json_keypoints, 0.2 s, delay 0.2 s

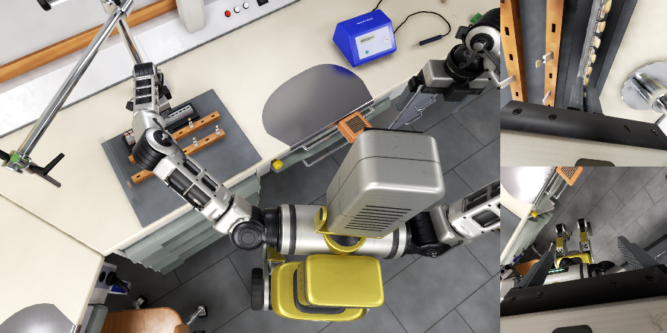R 295 -172 427, 0 0 -100, 0 -100 0, 110. L 474 534 80, 0 0 -100, 83 56 0, 4. Base. Camera -135 212 1033, 40 1 -92, 3 -100 0
{"right": {"points": [294.9, -172.0, 546.7, 294.9, -107.0, 426.7, 294.9, -237.0, 426.7]}, "left": {"points": [474.2, 533.7, 200.2, 483.9, 540.5, 80.2, 464.2, 527.2, 80.2]}, "base": [0.0, 0.0, 0.000]}

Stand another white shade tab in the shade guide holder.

{"right": {"points": [295.0, -171.9, 546.7, 295.0, -106.9, 426.7, 295.0, -236.9, 426.7]}, "left": {"points": [474.4, 533.7, 189.6, 482.5, 539.4, 69.6, 465.9, 528.3, 69.6]}}
